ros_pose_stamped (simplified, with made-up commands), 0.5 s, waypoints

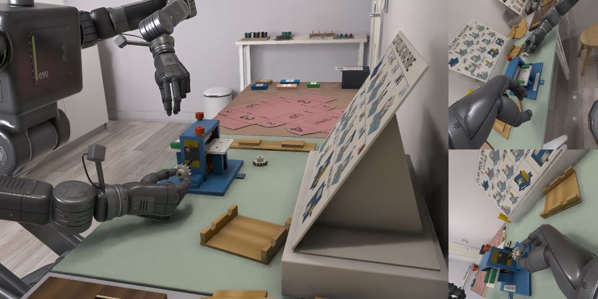R 521 -219 61, 5 100 -1, 96 -6 -26, 4, tips 15 33 124, 16 61 125, 6 44 66, -10 40 59, -20 38 55. L 402 35 132, 0 0 -100, -64 77 0, 29, tips 15 -25 124, 23 -69 126, 6 -69 125, -10 -40 66, -21 -39 59. Base. Camera 845 -948 402, -27 90 -34, 96 27 -5
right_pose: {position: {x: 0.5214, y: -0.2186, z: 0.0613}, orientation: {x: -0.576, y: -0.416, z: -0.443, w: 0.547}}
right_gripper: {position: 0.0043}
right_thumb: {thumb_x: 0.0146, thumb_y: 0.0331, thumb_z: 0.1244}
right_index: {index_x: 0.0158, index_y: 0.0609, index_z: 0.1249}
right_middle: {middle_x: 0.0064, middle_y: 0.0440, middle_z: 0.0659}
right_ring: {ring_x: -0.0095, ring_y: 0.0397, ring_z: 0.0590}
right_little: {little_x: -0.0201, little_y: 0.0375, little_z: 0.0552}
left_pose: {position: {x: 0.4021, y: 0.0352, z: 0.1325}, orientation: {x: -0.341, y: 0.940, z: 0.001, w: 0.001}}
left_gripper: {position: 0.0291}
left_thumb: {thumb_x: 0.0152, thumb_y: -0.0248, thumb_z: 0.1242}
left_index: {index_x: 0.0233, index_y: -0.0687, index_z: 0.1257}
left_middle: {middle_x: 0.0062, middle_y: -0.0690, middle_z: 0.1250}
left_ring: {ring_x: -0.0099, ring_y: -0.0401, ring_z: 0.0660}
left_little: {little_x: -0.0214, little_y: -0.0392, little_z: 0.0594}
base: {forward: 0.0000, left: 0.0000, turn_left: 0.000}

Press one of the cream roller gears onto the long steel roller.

right_pose: {position: {x: 0.5212, y: -0.2082, z: 0.0612}, orientation: {x: -0.572, y: -0.385, z: -0.423, w: 0.588}}
right_gripper: {position: 0.0000}
right_thumb: {thumb_x: 0.0166, thumb_y: 0.0492, thumb_z: 0.1189}
right_index: {index_x: 0.0168, index_y: 0.0529, index_z: 0.1229}
right_middle: {middle_x: 0.0063, middle_y: 0.0439, middle_z: 0.0657}
right_ring: {ring_x: -0.0097, ring_y: 0.0399, ring_z: 0.0589}
right_little: {little_x: -0.0201, little_y: 0.0365, little_z: 0.0562}
left_pose: {position: {x: 0.4023, y: 0.0352, z: 0.1326}, orientation: {x: -0.341, y: 0.940, z: 0.000, w: 0.001}}
left_gripper: {position: 0.0289}
left_thumb: {thumb_x: 0.0150, thumb_y: -0.0249, thumb_z: 0.1242}
left_index: {index_x: 0.0232, index_y: -0.0686, index_z: 0.1258}
left_middle: {middle_x: 0.0061, middle_y: -0.0691, middle_z: 0.1257}
left_ring: {ring_x: -0.0099, ring_y: -0.0402, ring_z: 0.0655}
left_little: {little_x: -0.0209, little_y: -0.0392, little_z: 0.0589}
base: {forward: -0.0001, left: 0.0002, turn_left: 0.000}
